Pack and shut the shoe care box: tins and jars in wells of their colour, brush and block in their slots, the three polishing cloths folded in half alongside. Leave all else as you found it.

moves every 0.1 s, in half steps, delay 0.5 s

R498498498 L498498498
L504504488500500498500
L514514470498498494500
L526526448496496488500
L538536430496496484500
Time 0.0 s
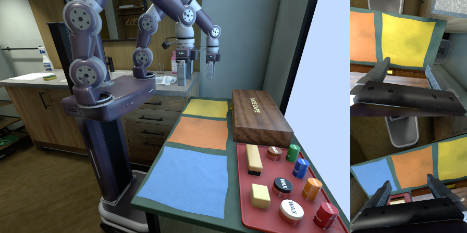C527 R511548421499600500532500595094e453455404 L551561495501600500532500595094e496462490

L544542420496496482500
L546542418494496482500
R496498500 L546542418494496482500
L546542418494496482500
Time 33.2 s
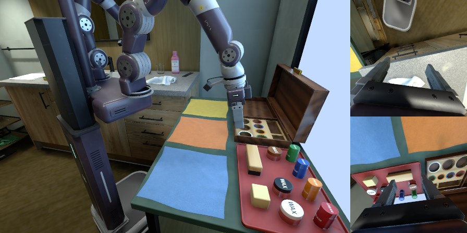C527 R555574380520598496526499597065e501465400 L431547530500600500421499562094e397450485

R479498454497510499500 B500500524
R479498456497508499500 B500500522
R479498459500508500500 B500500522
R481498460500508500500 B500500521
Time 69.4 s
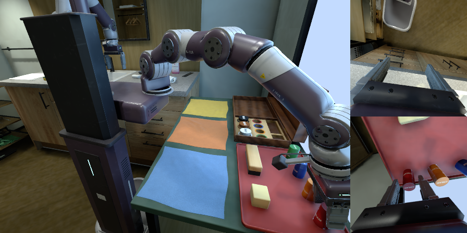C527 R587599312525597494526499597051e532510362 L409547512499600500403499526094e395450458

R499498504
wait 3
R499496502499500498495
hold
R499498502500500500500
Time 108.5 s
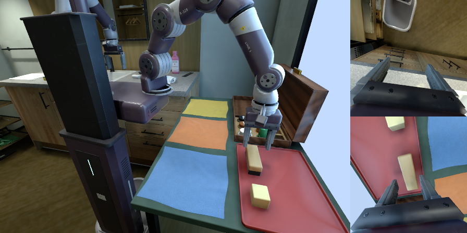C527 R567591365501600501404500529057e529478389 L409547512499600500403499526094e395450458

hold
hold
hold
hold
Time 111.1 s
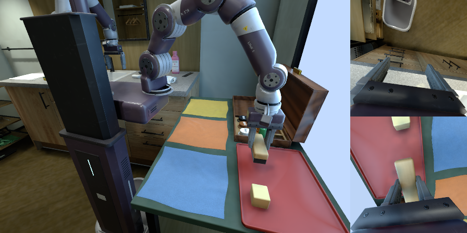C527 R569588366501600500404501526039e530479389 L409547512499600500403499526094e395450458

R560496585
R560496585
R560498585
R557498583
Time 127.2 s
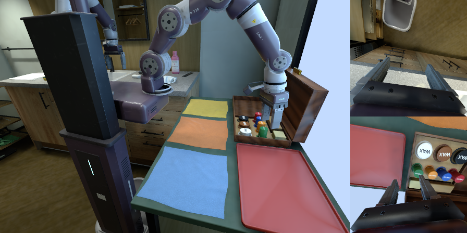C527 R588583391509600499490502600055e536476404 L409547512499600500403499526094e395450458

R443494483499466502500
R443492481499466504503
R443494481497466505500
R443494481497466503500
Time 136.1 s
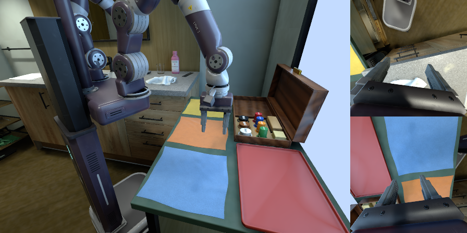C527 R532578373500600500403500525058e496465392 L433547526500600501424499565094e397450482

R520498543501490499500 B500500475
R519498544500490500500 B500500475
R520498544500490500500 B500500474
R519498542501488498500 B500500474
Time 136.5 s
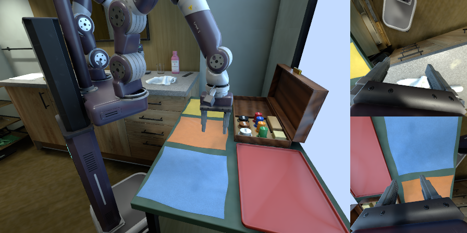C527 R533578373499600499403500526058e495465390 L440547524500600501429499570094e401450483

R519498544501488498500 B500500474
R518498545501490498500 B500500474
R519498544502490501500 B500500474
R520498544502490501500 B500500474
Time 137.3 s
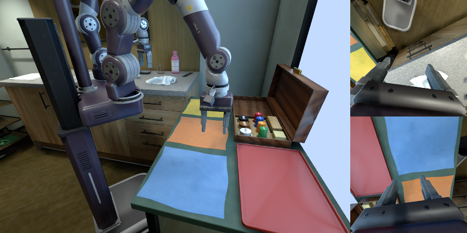C527 R533578373500600499403500526058e492465387 L453547519500600501440499580094e408450485

R520500546500490500500 B500500474
R519498545503490499500 B500500473
R519498542503490499500 B500500474
R519498543500490500500 B500500475
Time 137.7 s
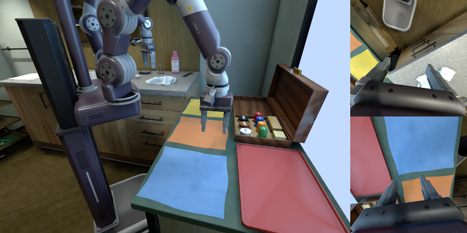C527 R533578373500600499403500526058e491466386 L460547516500600501446499584094e412450485

R519498544500490500500 B500500475
R519498544501490498500 B500500474
R519498541501490498500 B500500474
R519498543501490498500 B500500475
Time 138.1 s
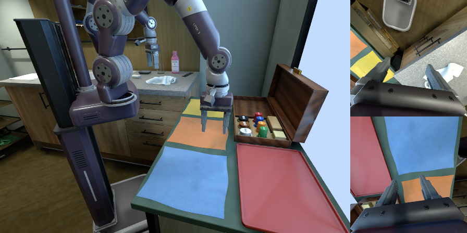C527 R533578373500600499403500525058e490467385 L466547512500600501453499588094e416450485

R518498541502490501500 B500500476
R518498543502490501500 B500500475
R517498542501490498500 B500500475
R518498542501490498500 B500500475
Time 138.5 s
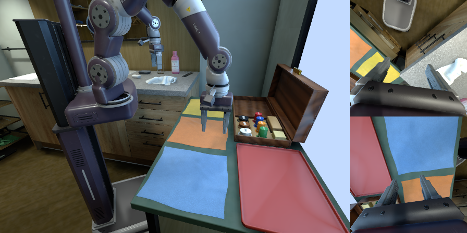C527 R533578373500600499403500526058e489467383 L472547508500600501460499592094e420450485

R517498541500490500500 B500500476
R516500538500490500500 B500500477
R517498538502490499500 B500500477
R517498539502490499500 B500500477
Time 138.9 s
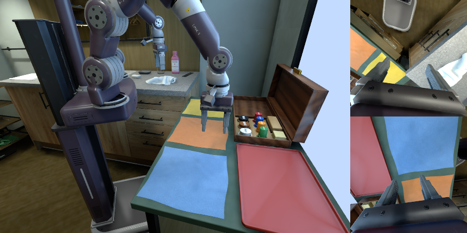C527 R533578373499600500403500526058e488468382 L478547504500600501467499594094e424450485

R516498538500490500500 B500500477
R516498538500492500500 B500500477
R517498538500492498500 B500500478
R516498537500492500500 B500500479
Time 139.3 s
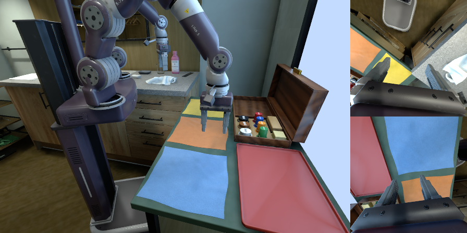C527 R533578373500600499403500525058e486469382 L483547499500600501474499597094e428450484

R514498537502492500500 B500500478
R515498535502492500500 B500500479
R514498534500490498500 B500500479
R514498534500490498500 B500500480
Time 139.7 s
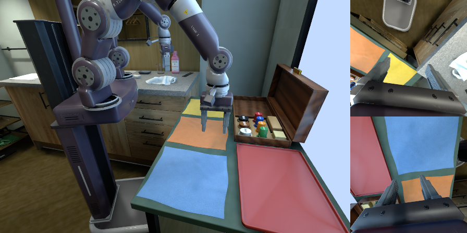C527 R533578373500600499403500525058e485471381 L487547495500600501481499598094e431450483

R513498533500492500500 B500500480
R514498531500494500500 B500500481
R514498531500494498500 B500500481
R512498531502492498500 B500500482
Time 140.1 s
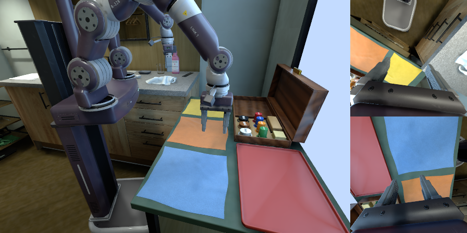C527 R533578374499600500403500526058e484472380 L491547490500600501487499599094e435450482

R511498530502492500500 B500500483
R511498528500494500500 B500500483
R512498528500494500500 B500500483
R512498528500492500500 B500500484
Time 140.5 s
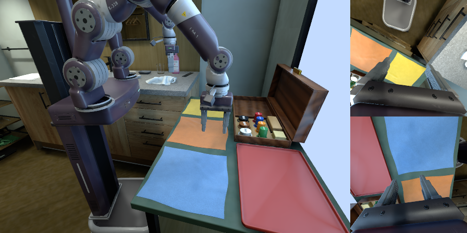C527 R533578373500600499403500525058e483473380 L494547485500600501493499600094e437450481

R510498526500494500500 B500500485
R511498524500494498500 B500500485
R509498524502494498500 B500500485
R509498524502494500500 B500500486
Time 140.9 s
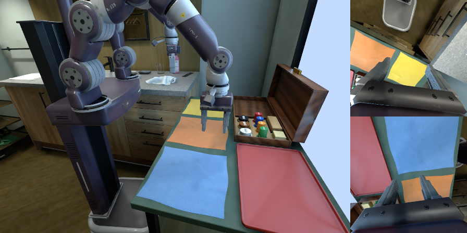C527 R533578374500600499403500525058e481474379 L497547481500600501498499600094e440450479

R509498521500494500500 B500500487
R510500521500496500500 B500500487
R508498521500496500500 B500500488
R508498519500496500500 B500500489
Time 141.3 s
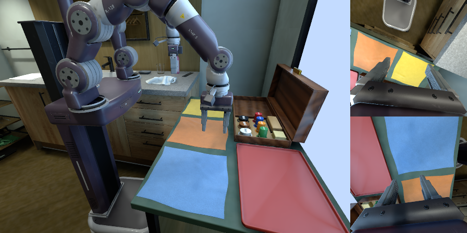C527 R533578374500600499403500525058e481475379 L499547477500600501503499600094e442450478

R506498518500496500500 B500500489
R506498515500496500500 B500500490
R506498515500496498500 B500500491
R506498515500496498500 B500500491
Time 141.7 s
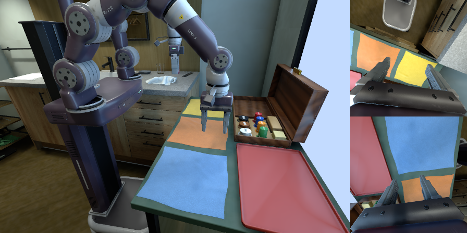C527 R533578374500600500403500525058e480476379 L501547474500600501507499600094e444450477

R504498514502496500500 B500500491
R504498512 B500500492
R506498511500498500500 B500500493
R504498512500496500500 B500500494
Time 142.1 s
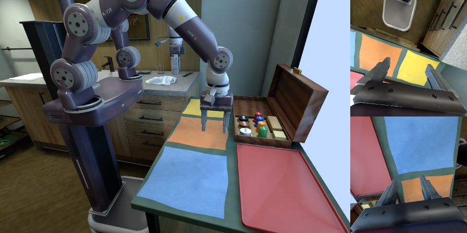C527 R533578374499600499403500525058e479477379 L502547471500600501510499599094e445450476

R502498510 B500500495
R501500508 B500500495
R501500506 B500500496
R501498506500498500500 B500500496
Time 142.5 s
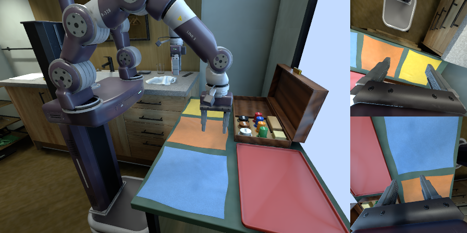C527 R533578373500600500403500525058e478478379 L503547469500600501513499599094e446450475

R501498506
B500500498
R498498502
hold
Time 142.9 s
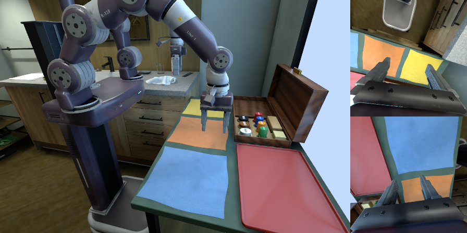C527 R533578374500600500403500525058e478478379 L503547467500600501514499599094e447450475

R492498489500502498500
R489498486 B501501500
R488498488 B503503500
R486498490 B505505500
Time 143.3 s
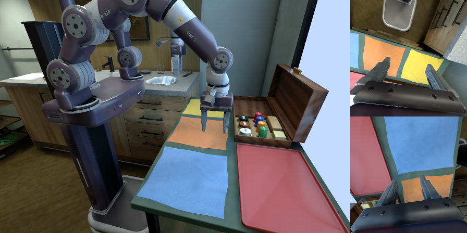C527 R533578374500600500403500525058e478478379 L504547467500600501515499599094e447450475

R486498490 B506507500
R484498489 B507508500
R480498487 B508509500
R475498484 B509510500
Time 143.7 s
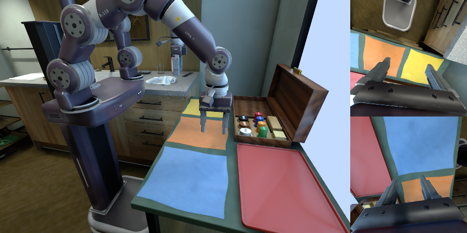C527 R532578372500600500403500526058e477478378 L504547467500600501515499599094e447450475

R473498482 B509511500
R473500482 B509512500
R473498482 B510513500
R471498483 B511513500
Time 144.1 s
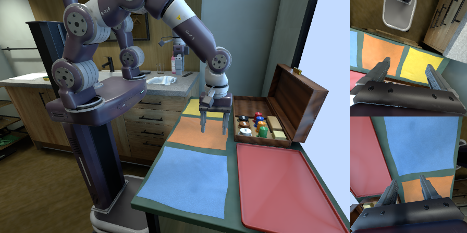C527 R532578372500600500404500526058e479476379 L507547469500600501515499599094e451450477

R473498482 B511512500
R475500482 B510511500
R474498480 B509511500
R475498482 B509511500
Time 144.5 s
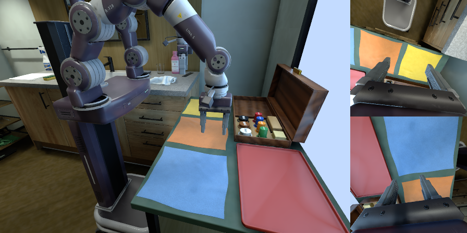C527 R532578372501600500404501526058e480474380 L512547472500600501515499599094e455450480

R478498488 B508509501
R482498489 B507508501
R484498489 B505507500
R486498492 B504505500
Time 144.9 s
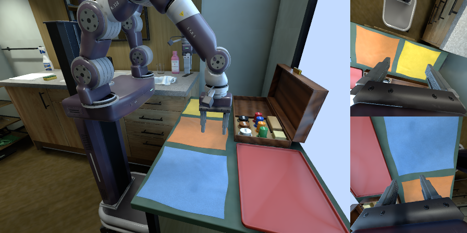C527 R532578372501600500403501526058e483472382 L518547476500600500515500599094e461450484

R491498495 B503503500
R495498497
hold
hold
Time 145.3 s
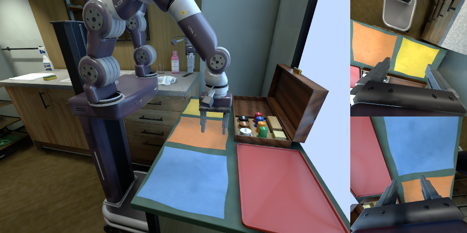C527 R532578372500600500403500526058e485470384 L522547480500600500515500599094e465450487

hold
hold
hold
R498498500 E507500
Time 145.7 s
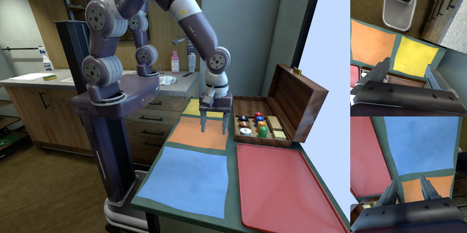C527 R532578372500600500403500526058e486470385 L523547481500600500515500599094e467450489

E527500
E556501
E587502
E617502
E640503
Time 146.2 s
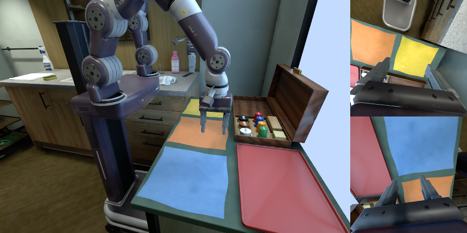C527 R532578372500600500403500526058e486470385 L523547481500600501515499599094e467450488

E656503
E662503
E660503
E649503
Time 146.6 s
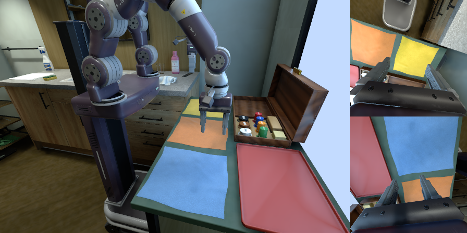C527 R532578372500600500403500526058e486470385 L523547481500600501515499599094e467450488

E630503
E604502
E572501
hold
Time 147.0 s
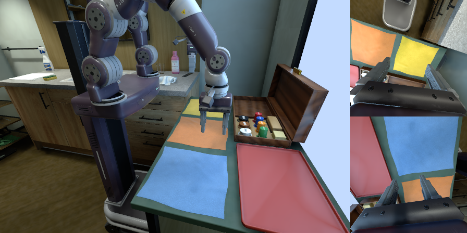C527 R532578372500600500403500526058e486470385 L523547481500600501515499599094e467450488

hold
hold
hold
hold
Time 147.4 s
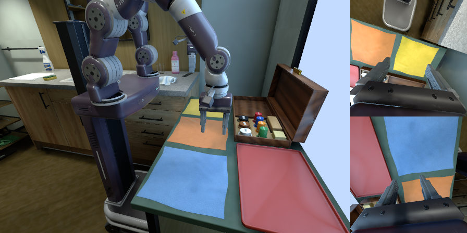C527 R532578372500600500403500526058e486470385 L523547481500600501515499599094e467450488

hold
hold
R493500495 L497506484500508500500
R487504488 L495514466500516500496
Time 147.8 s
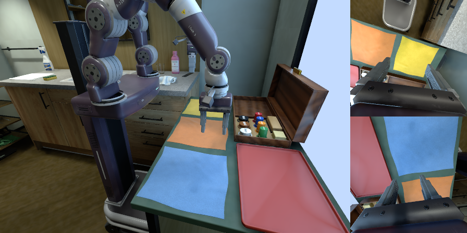C527 R532578372500600500403500526058e486470385 L523547481500600501515499599094e467450488

R482506481e497500495 L493520446500526500500e524494487
R479508476 L493526434500532500495
R478508474 L492530428498534500500
R477510476 L492530428498534500500
R477508476500502500500 L492528428498534498500
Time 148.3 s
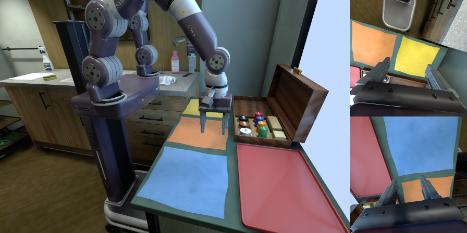C527 R531578371500600500403500526058e486470384 L523548478500600501519499598094e467450488

R477508476 L492530428498536498495
R477508474 L492530428496536501500
R477508474 L492530428496534501497
R477508476 L494530428498534500500
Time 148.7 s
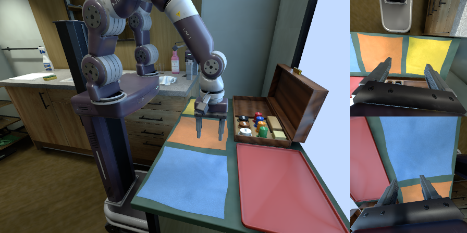C527 R527581366501600500403500526058e484470382 L522554464500600501541499591088e474450484

R477508476 L494528428498534500500
R477508476 L492528426498534500500
R477508476498502500500 L492530426498534500495
R477508476 L494530428496536501500
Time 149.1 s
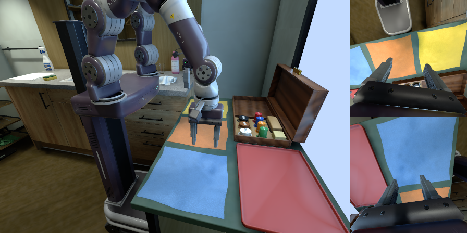C527 R523583361501600501404500527058e483470378 L521561449500600501563499578080e480453477

R477506476 L494530430496536499500
R477506476 L494530430498534498500
R477508476 L492530428498534500495
R477510476 L494530428498536500500
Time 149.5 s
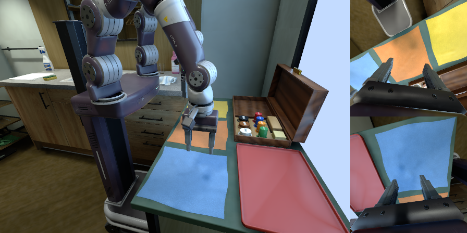C527 R518585355501600501404500527058e482471375 L520567433500600502580499560075e485458466

R479508478 L494530430498534500500
R477508478500502502500 L494530428498534500500
R477508476 L494530428496534501495
R477508476 L494530428496536501500
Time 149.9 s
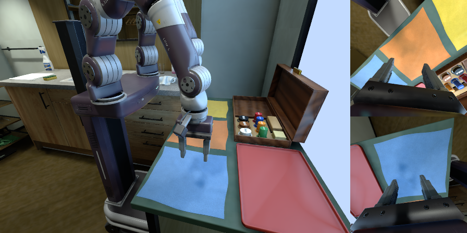C527 R513587350501600500404501528058e480472372 L519574417501600501593499537070e489464455

R479506478 L494528430498536498500
R479506476 L494530428498536498500
R479510476 L494532430498534500496
R479522478 L495540436498530500500
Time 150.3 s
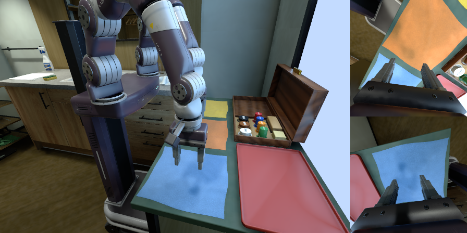C527 R509589344500600501404500528058e479473368 L517580402500600501599500513065e491472444

R484534479 L497550442498526500500
R491544484 L499556462498516498500
R498550488 L500554480
R499542496 L500544492
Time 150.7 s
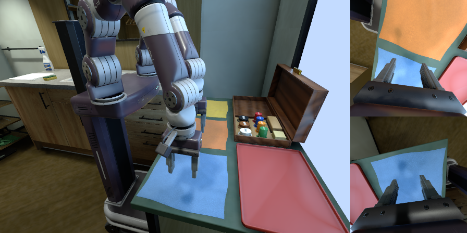C527 R504591339500600501404500528058e477474364 L516587386500600501599500487061e491483433

R500528498 L501532496498500500500
R500514500
L500504502
L498498502
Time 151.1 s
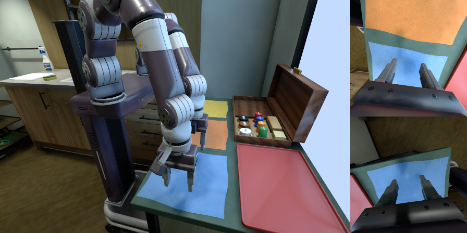C527 R502600334500600501404499528058e478479358 L516598375500600501596500471061e492496425

hold
hold
hold
hold
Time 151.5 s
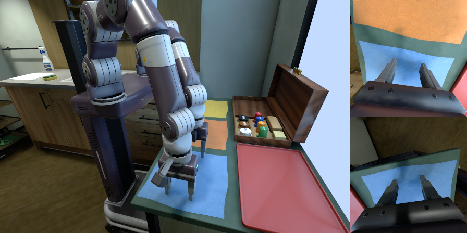C527 R502606333500600501404500528058e480485355 L516604374500600500596500471061e493502423

L499498504
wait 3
R500502502 L500502500
R500506502500502500500 L500506498
R500510502498502500500 L497512496
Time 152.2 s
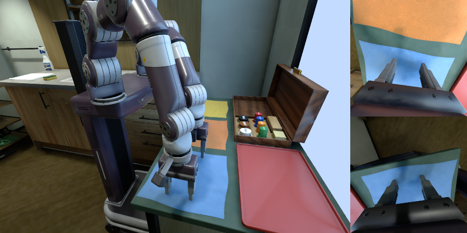C527 R502605333500600501404500528058e480485355 L516604374500600500596500471061e493502423

R503512504 L497514495
R503512504 L497512496
R500510502500500498500 L498508500
L498506502
R500508502 L498504502
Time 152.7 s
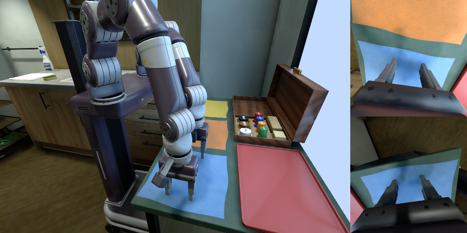C527 R502606333500600501404500529058e481486355 L516605374500600500596500471061e493503422

R500510502
hold
hold
R500506502500500498497 L498504502500500502496
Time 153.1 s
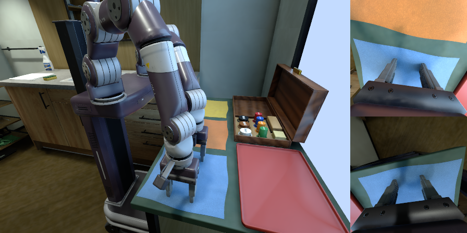C527 R503608334500600500404500529058e482488355 L516607373500600500596500471061e493505421

R500504502500500498493 L498504502500500502490
hold
R500504502498500498494 L498504502500500500495
hold
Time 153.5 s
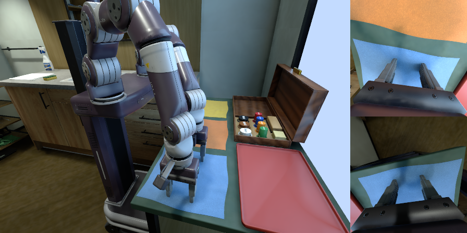C527 R503608334499600500404500529058e482488355 L516607373500600500596499471061e493506421

hold
R500504500500502498494 L499504504500500502495
hold
R500504500500500498500 L499504504500500500497
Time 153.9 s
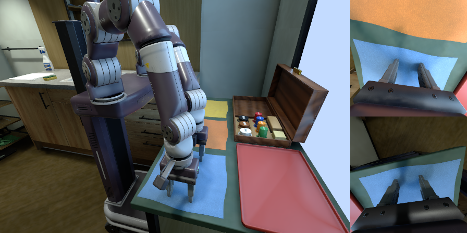C527 R503608334500600500404500529047e482488355 L516607373500600499596500471047e493506421

hold
hold
R500504500500500498494 L497504505502500502497
hold
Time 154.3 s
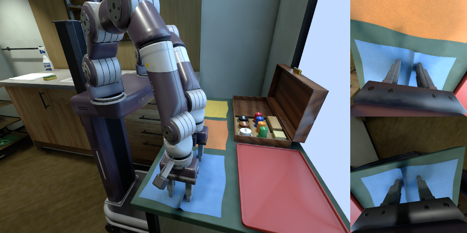C527 R503608334500600500405500530042e482488355 L516607373500600499596500471042e493506421

L498504502500500500497
hold
hold
R502504500498500498494 L499504504502500502497
